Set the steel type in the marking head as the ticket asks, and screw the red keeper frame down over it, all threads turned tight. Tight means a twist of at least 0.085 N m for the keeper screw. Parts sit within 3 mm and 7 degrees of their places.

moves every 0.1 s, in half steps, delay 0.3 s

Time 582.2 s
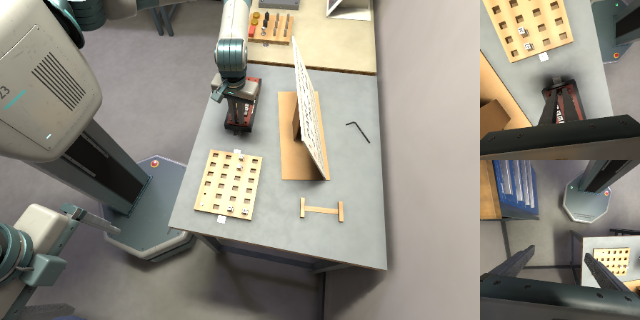C563 R426620258500600500537500593128e380570190 L488675377500600500405500533013e484606462

hold
hold
hold
L498498499500508500500
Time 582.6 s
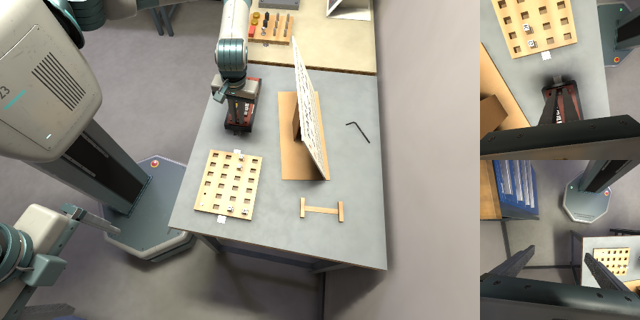C563 R426620258500600500537500593128e380570190 L489675377500600500404500528013e484607462

L498498499500546500500e505490496
L498498499500592500500
L497498501500628500500
L497498501500644500500
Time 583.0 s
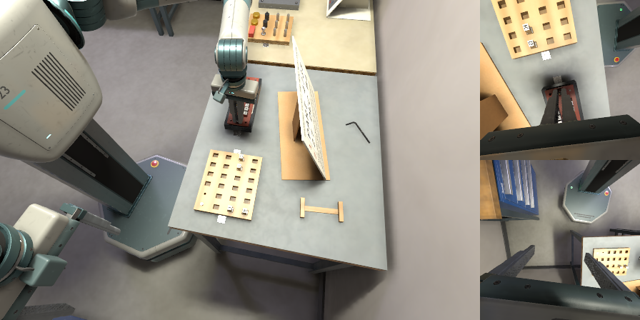C563 R426620258500600500537500593128e380570190 L489675377500600500404500529008e484607462

L497498501500650500500e505486496
L497498501500654500500
L497498501500654500500
L497498501500654500500e506484494
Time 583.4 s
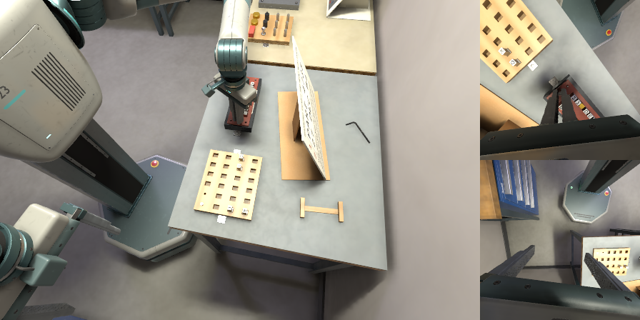C563 R426620258500600500537500593128e380570190 L489675377500600500435500576008e485605462

L497498501500654500500
L497498501500654500500
L497498501501656498500
L496498502501656498500e506482494
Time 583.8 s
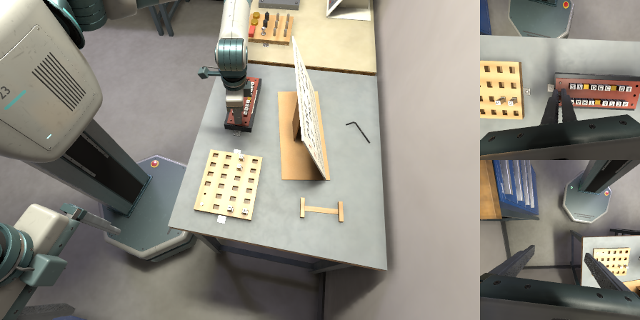C563 R426620258500600500537500593128e380570190 L489675377500600499511501599008e485602462

L496498502501656498500
L498498503501654498500
L498498503501654498500
L498498503501654498500
